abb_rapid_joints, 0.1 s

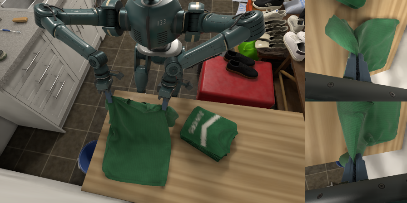R joints 128 40 -124 119 -90 57 -27, 467 -140 1004, 40 11 -91, 89 21 41, 3. L joints 130 37 -125 118 -89 56 157, 467 128 1006, 40 -10 -91, 89 -18 42, 3. Torso joints 365. Base. Camera 837 200 1738, -46 -16 -87, -19 98 -8
T_ROB_R: MoveAbsJ [128.1,40.4,-124.3,118.9,-90.3,57.0,-27.3], vmax, fine, tool0;
T_ROB_R: g_MoveTo 3.0;
T_ROB_L: MoveAbsJ [129.6,36.8,-125.4,118.3,-89.3,55.9,156.7], vmax, fine, tool0;
T_ROB_L: g_MoveTo 3.0;
Set_torso [365.5];
Set_base [0.0,0.0,0.0];

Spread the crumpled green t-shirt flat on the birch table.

T_ROB_R: MoveAbsJ [127.3,41.0,-124.6,121.2,-89.7,57.4,-26.3], vmax, fine, tool0;
T_ROB_R: g_MoveTo 5.6;
T_ROB_L: MoveAbsJ [128.7,37.3,-125.6,120.5,-88.8,56.2,157.8], vmax, fine, tool0;
T_ROB_L: g_MoveTo 2.5;
Set_base [-0.1,0.0,0.0];
